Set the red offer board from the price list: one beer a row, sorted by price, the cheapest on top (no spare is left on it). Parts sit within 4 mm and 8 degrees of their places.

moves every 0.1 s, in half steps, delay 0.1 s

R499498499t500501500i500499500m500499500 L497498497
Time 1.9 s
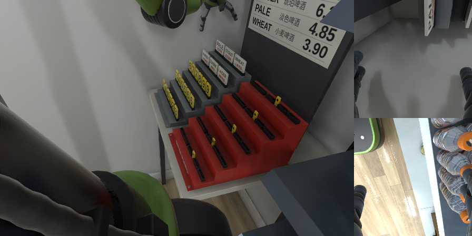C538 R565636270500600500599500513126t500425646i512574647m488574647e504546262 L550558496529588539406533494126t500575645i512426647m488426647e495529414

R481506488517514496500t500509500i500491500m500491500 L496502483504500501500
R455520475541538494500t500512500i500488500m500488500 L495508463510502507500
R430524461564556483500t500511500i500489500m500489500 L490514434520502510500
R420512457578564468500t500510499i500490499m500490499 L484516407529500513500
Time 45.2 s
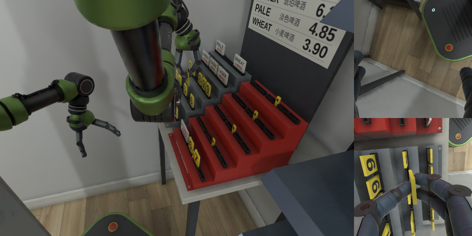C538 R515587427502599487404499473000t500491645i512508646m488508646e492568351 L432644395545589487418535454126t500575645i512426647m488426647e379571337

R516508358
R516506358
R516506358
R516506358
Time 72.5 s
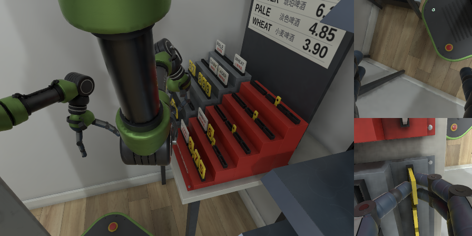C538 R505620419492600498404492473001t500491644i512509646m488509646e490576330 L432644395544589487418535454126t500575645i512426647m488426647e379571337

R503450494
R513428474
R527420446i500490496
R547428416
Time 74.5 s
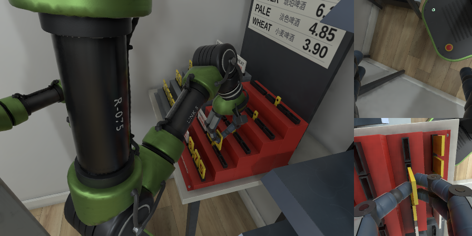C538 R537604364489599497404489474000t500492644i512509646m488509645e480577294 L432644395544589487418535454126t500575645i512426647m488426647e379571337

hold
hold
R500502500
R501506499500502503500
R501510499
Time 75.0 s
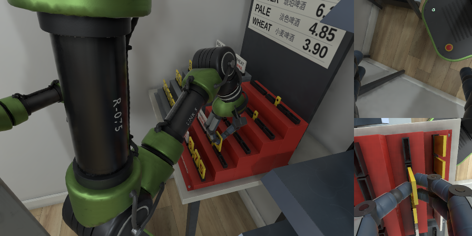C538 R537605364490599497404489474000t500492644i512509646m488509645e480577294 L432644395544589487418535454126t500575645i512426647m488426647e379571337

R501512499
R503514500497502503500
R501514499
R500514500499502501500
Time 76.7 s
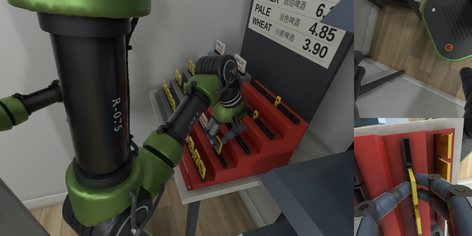C538 R537610364487599496404487476002t500490644i512510646m488510646e480577294 L432644395544589487418535454126t500575645i512426647m488426647e379571337

hold
R499496499t500498500i500503500m500503500
R499480499m500502500
R496458504t500497500i500503500m500502500
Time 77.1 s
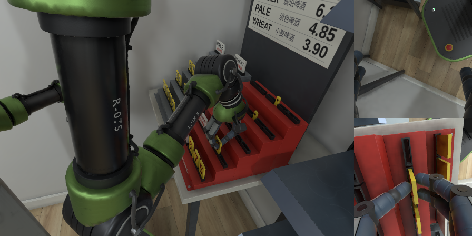C538 R537609364487599496404487476006t500489644i512512646m488513646e480577294 L432644395544589487418535454126t500575645i512426647m488426647e379571337

R487438526t500497501i500503501m500502501
R476430554499500499500t500496501m500502501
R460450586
R450476606499500499500i500501500
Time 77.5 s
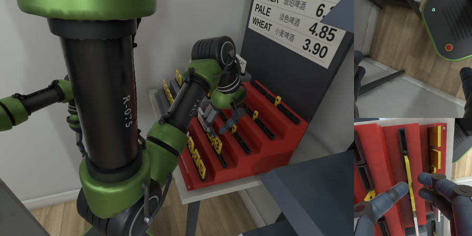C538 R535600369488599496404487476012t500485645i512515647m488515646e483578298 L432644395544589488418535454126t500575645i512426647m488426647e379571337

R444500619499500499500m500501500
R442510623499500499500
R441514625499498499500
R440514623499498499500
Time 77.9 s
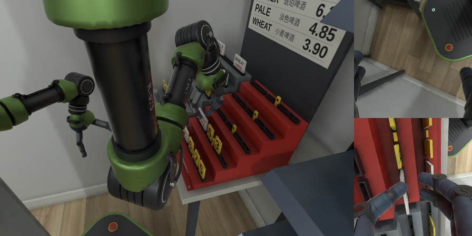C538 R526599388489599494404488476014t500484645i512515647m488515647e491579311 L432644395544589488418535454126t500575645i512426647m488426647e379571337

R440514623
R441514622500500497500t500499501
R442514623500500497500
R442514623
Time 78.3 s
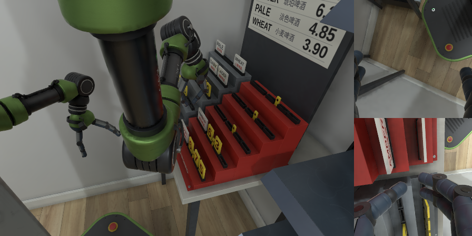C538 R516602409491599493404489475015t500483645i512515647m488516647e493577327 L432644395544589487418535454126t500575645i512426647m488426647e379571337

R442514623500498497500
R441514622
R442514620500498497500
R442514618
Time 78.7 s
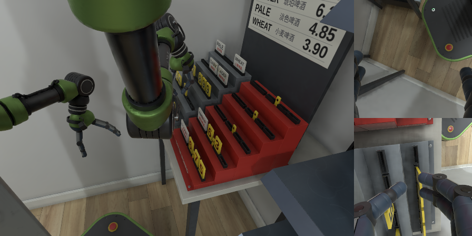C538 R506605430493599492404491475016t500483646i512515647m488516647e491572345 L432644395544589487418535454126t500575645i512426647m488426647e379571337

R449518607
R456522590501500499500
R471530562
R482534535
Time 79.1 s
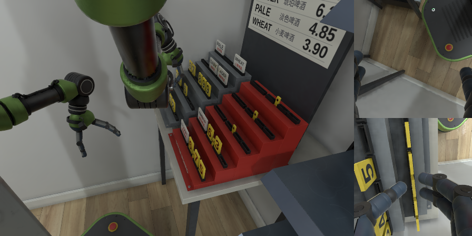C538 R497608448494599491404492474016t500483646i512515647m488516647e488563361 L432644395544589487418535454126t500575645i512426647m488426647e379571337

R494526513
hold
R501502499500500500500
hold
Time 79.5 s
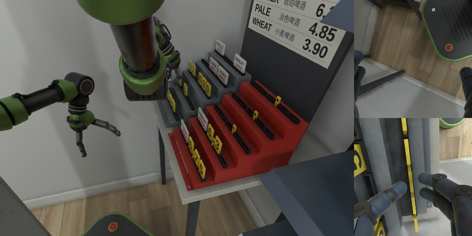C538 R496612451494599491404492474016t500483646i512515647m488516647e487560365 L432644395544589487418535454126t500575645i512426647m488426647e379571337

hold
hold
R500516497
R500534497t500501500
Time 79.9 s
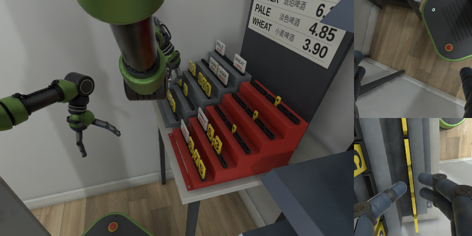C538 R496612451494599491404492474016t500483646i512515647m488516647e487560365 L432644395544589487418535454126t500575645i512426647m488426647e379571337

R501542496t500505498i500497499m500497499
R503536497t500502500i500499500m500498500
R504522498t500504498i500497499m500497499
Rt500499500i500500501m500500501
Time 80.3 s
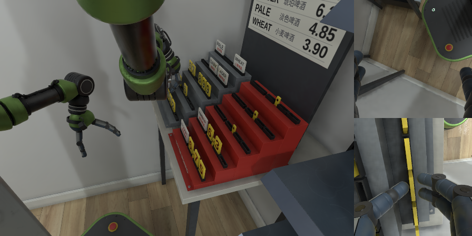C538 R496619451494599491404492474011t500486645i512514646m488514646e487560365 L432644395544589487418535454126t500575645i512426647m488426647e379571337

R501502499
Rt500502501i500497500m500497500
Ri500494500m500495500
Rt500504501m500495500
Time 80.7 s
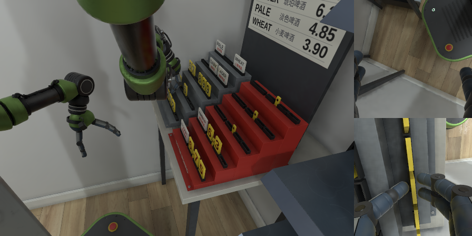C538 R496620451494599491404492475009t500486645i512513647m488513647e487560365 L432644395544589487418535454126t500575645i512426647m488426647e379571337

Rt500505500i500495500m500495500
Rt500505500i500494500m500495500
Rt500502499i500498499m500499499
Rt500506496i500494497m500495497
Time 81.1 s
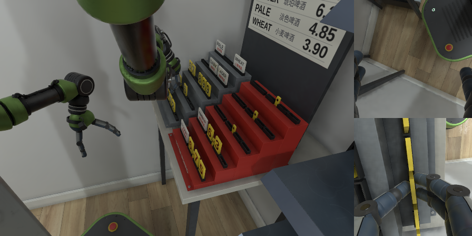C538 R496620451494599491404492474002t500490646i512508648m488509647e487560365 L432644395544589487418535454126t500575645i512426647m488426647e379571337

Rt500512494i500491495m500491496
R500496497t500515492i500488494m500488495
R500476497t500514493i500489495m500489495
R500452497
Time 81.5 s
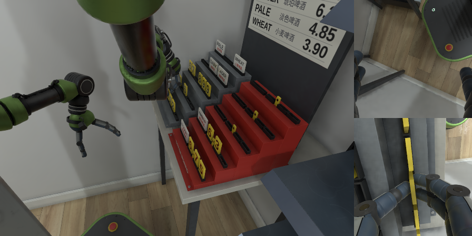C538 R496620451494599491404492475000t500491645i512507646m488508646e487560365 L432644395544589487418535454126t500575645i512426647m488426647e379571337

R501418496501500499500
R504392490503498494500t500513494
R510378471502498491500
R520378448502498489500
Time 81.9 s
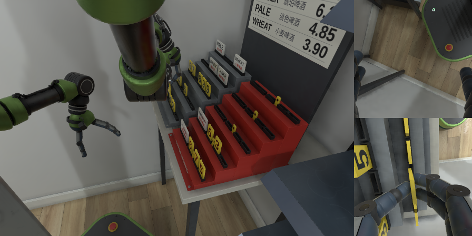C538 R497603450497600492404495474000t500491645i512507646m488508646e487561364 L432644395544589487418535454126t500575645i512426647m488426647e379571337

R533396419
R543416399
R551442381
R556462373
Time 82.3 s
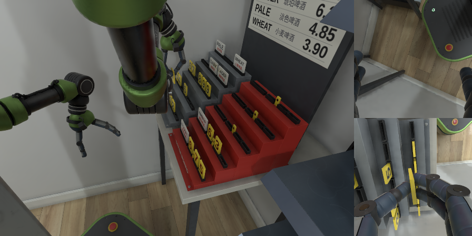C538 R502589438500600494404498473000t500491645i512507646m488508646e488565358 L432644395545589487418535454126t500575645i512426647m488426647e379571337

R557478368
R559486367499500501500
R557490365
R557490365
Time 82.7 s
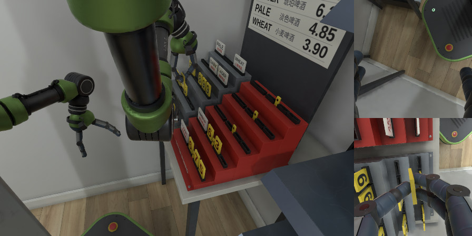C538 R511585417499600494404498473000t500491645i512507646m488508646e491572344 L432644395545589487418535454126t500575645i512426647m488426647e379571337

R557490365497500500500
R557490365
R557492365496500502500
R556492367
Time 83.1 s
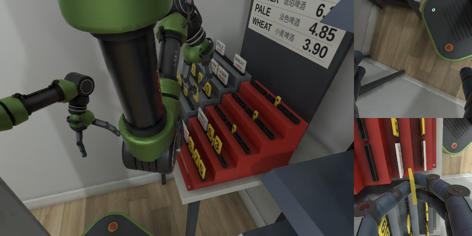C538 R521583395499600493404497473000t500491645i512507646m488508646e493577327 L432644395544589487418535454126t500575645i512426647m488426647e379571337

R556490367
R556492367499502501500
R557498368497502503500
R555510371497500506500
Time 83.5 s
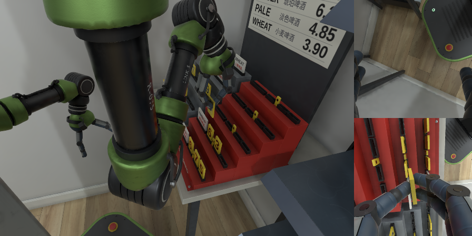C538 R531582373497600493404495474000t500491645i512507646m488508646e491579311 L432644395544589487418535454126t500575645i512426647m488426647e379571337

R548540390496500510500
R537572412496500510500
R521596447496500507500
R510600474497500503500
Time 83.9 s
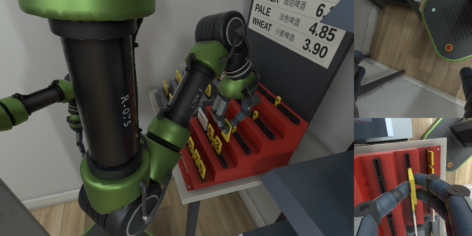C538 R539589355491599491404489474000t500491645i512507646m488508646e483578299 L432644395544589487418535454126t500575645i512426647m488426647e379571337

R502586491
R500566497
R499540499
hold
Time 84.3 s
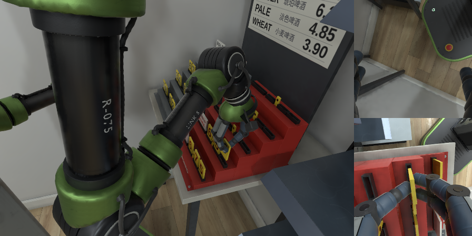C538 R540603353491599490404488474000t500491645i512507646m488508646e477576293 L432644395544589487418535454126t500575645i512426647m488426647e379571337

hold
R500500500
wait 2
R500502500
R500506500500502500500
R499510499i500488494m500489495
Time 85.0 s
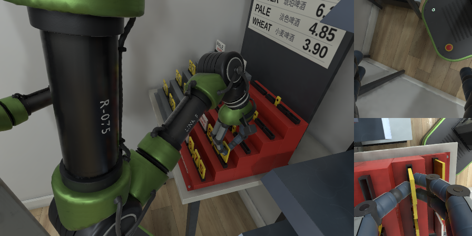C538 R540605353491599490404489474000t500491645i512507646m488508646e476576292 L432644395544589487418535454126t500575645i512426647m488426647e379571337

R499514499500502497500
R499514499500502497500
R500514500500502497500
R499514499
